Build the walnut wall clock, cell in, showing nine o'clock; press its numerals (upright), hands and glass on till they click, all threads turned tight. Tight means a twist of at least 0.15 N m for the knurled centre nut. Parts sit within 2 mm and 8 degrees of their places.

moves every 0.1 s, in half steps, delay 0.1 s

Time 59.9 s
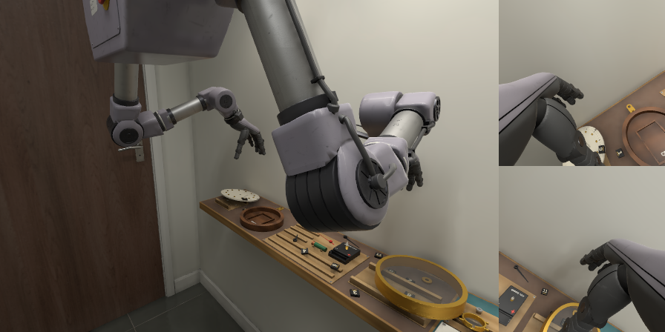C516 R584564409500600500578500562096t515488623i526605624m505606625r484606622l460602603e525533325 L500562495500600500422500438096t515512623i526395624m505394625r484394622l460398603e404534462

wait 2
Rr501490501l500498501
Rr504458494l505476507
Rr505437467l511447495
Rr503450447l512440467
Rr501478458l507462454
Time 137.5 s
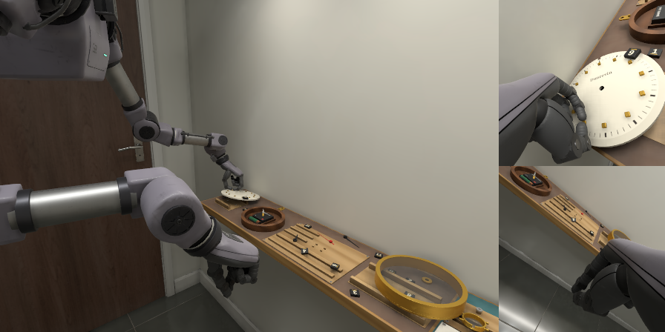C516 R491593357500600500578500562000t513538623i520547625m505544568r489541561l473539555e397534315 L481617542490598485401489499000t516463608i521446609m505456573r489460565l473463559e404538502

Ri500502500 Lt501493497i500506496m500500497r500500497l500500498
Ri500502500 Lm500500497l500500498
Ri500502500 Lm500500497r500500497l500500498
Ri500502500 Lm500500497r500499497l500500498
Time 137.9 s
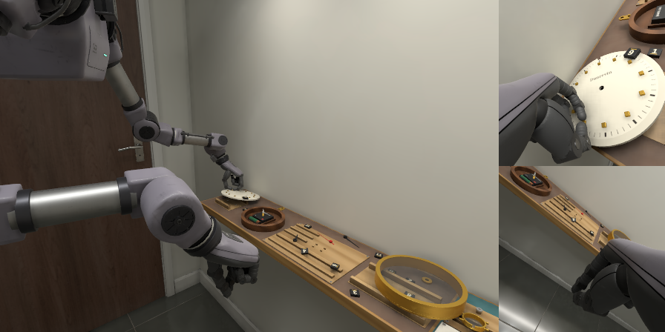C516 R491593357500600500578500562000t513538623i520547625m505544568r488541561l473539555e397534315 L481617542490598485401489499000t515463608i521446609m505456569r489460561l473463555e404538502

Ri500502500 L497500499
Ri500502500 L497498499502498499500m500500497r500499498l500499498
Ri500502500 L495496497504496499500
Ri500502500 L492496494506494498500t501494498m500499497r500499498l500499498
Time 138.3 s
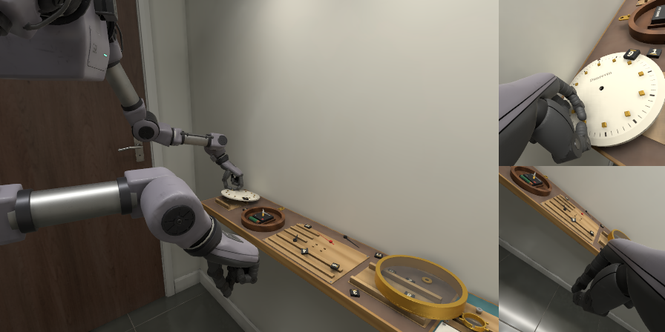C516 R491593357500600500578500562000t513538623i520547625m505544568r488541561l473539555e397534315 L480617542490599486401489498000t515462608i521446609m505456565r488459558l473462553e403539501

Ri500502500 L489496493505490496500
Ri500502500 L489498491506488494500
Ri500502500 L486498490508486493500t501494497i499507496r500499499l500499499
Ri500502500 L482498485510482491500
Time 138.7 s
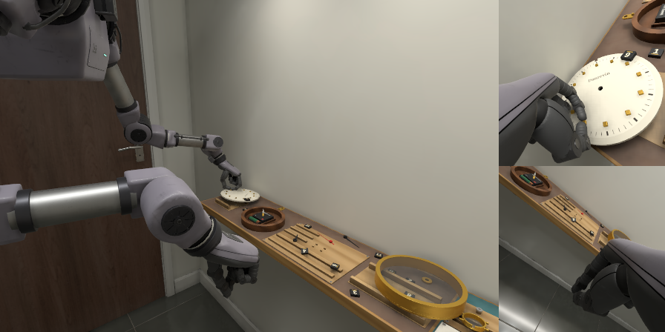C516 R491593357500600500578500562000t513538623i520547625m505544568r488541561l473539555e397534315 L478616541494599490401493490000t515462608i521446609m505455563r488458556l473461552e395541498

Ri500502500 L482498483511478488500
Ri500502500 L479500480513478487500
Ri500502500 L480500477511476490500
Ri500502500 L479500475506474494500
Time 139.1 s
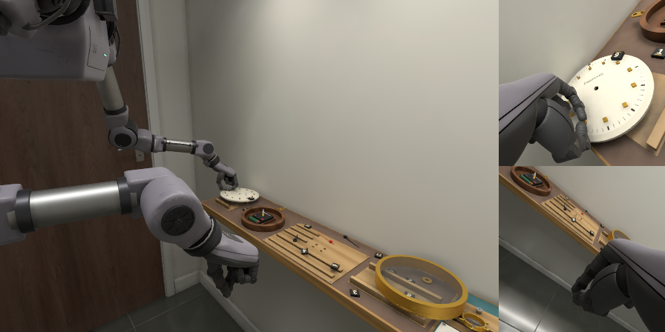C516 R491593357500600500578500562000t513538623i520547625m505544568r488541561l473539555e397534315 L475616538501600497403501477000t515462608i521447609m505455563r488457555l472460551e386544492

Ri500502500 L483498474503472497500
Ri500502500 L483498474502472499500
Ri500502500 L484500471500472500500
Ri500502500 L484502471500472500500
